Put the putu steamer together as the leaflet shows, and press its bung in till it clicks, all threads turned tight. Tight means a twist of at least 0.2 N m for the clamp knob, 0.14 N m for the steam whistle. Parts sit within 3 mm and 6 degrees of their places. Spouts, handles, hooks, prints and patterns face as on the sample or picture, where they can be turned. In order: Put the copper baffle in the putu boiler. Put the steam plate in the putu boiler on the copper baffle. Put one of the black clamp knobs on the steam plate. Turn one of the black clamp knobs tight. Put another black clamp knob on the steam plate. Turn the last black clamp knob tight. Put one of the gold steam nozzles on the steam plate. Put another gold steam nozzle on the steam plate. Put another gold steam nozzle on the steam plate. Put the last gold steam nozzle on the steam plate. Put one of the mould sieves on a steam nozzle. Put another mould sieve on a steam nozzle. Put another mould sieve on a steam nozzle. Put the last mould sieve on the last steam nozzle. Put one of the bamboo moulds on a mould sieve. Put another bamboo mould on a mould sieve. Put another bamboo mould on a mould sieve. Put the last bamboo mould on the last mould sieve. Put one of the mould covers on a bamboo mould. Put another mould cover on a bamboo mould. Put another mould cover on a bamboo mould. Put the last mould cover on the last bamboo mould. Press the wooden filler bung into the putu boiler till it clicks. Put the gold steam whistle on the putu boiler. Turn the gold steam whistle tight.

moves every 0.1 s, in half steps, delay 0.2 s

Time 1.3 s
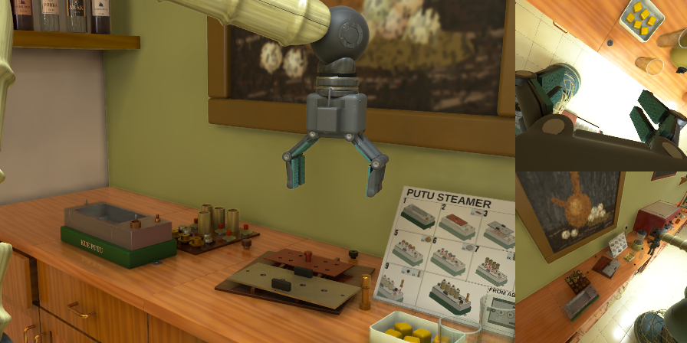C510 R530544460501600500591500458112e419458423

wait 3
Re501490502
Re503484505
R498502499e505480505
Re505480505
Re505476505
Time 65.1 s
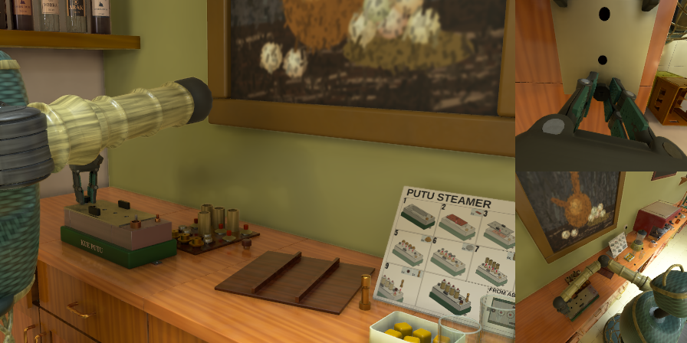C510 R367599673500600500414500450022e458519596

R499500502500602500500e496486501
R499500502500602500500e493484502
R499500502500602500500e493484502
R499500502498596499500
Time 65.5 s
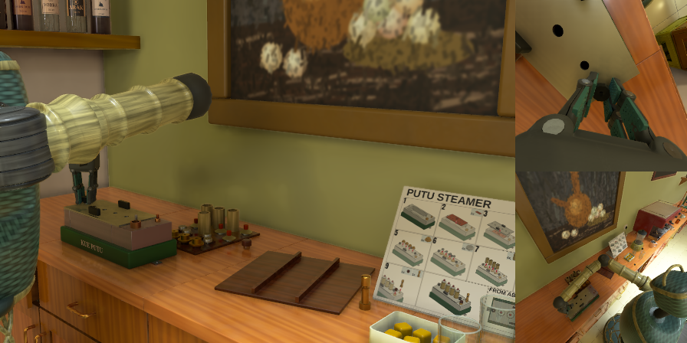C510 R367599673500600500401500516022e457517596

R499500502498574499500e494484500
R498500501500550500500
R498500501500538500500e495496503
R498500501500536500500
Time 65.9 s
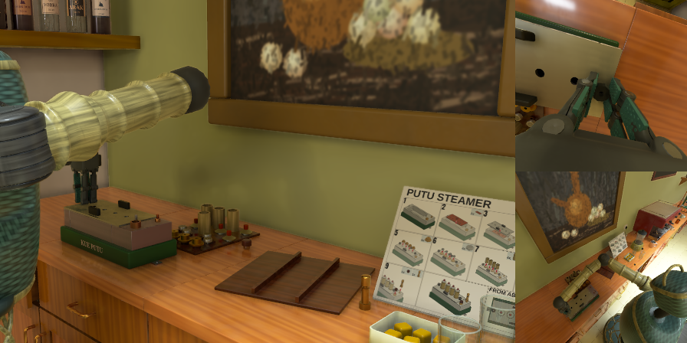C510 R367599673500600500432500574022e456513596

R498500501500536500500
R498500501500536500500e495498503
R498500501498556499500
R498500501498584499500e492480500
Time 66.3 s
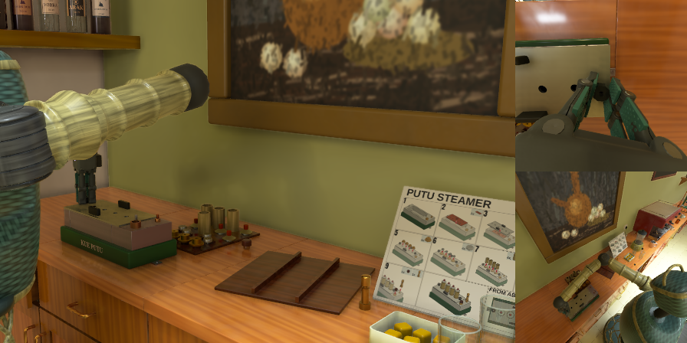C510 R367599673500600500455500589022e456511596

R498500501498602499500e489478501
R498500501498608499500e487478503
R498500501498606499500e487474501
R497500503498606499500e485474502
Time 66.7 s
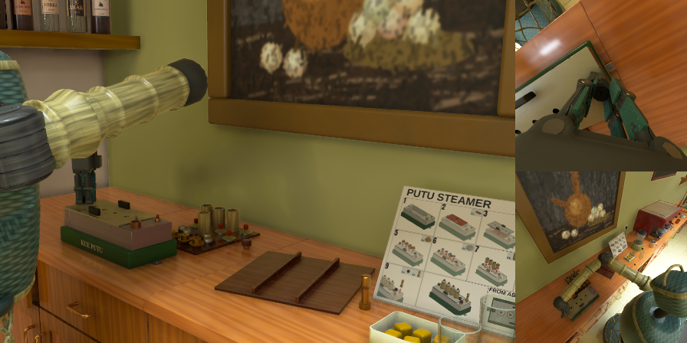C510 R367599673500600500509500600022e454508596

R497500503498606499500e483472502
R497500503498606499500e483474502
R497500503498608499500
R498500501500608500500e482466499
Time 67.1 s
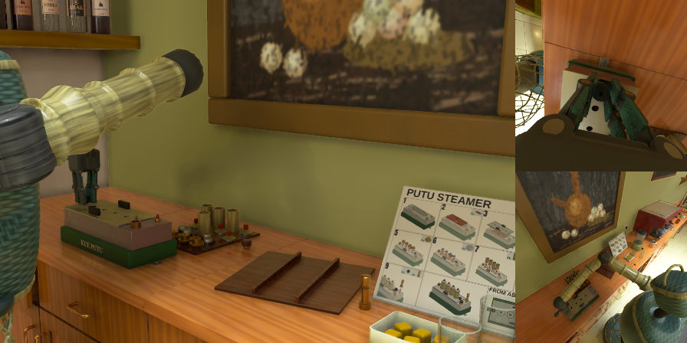C510 R367599673500600500577500564022e452502596

R498500501500608500500
R498500501498606499500e477466500
R498500501498608499500e475466499
R498500501500610500500e473464499
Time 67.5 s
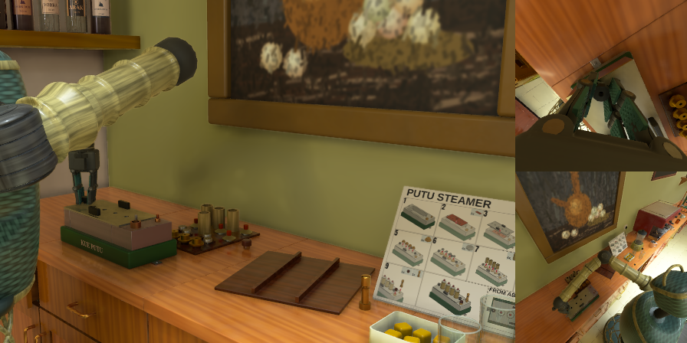C510 R367599673500600500599500489022e448495596

R498500501501604498500
R498500501498578499500e473472501
R498500501498552499500
R498500501500540500500
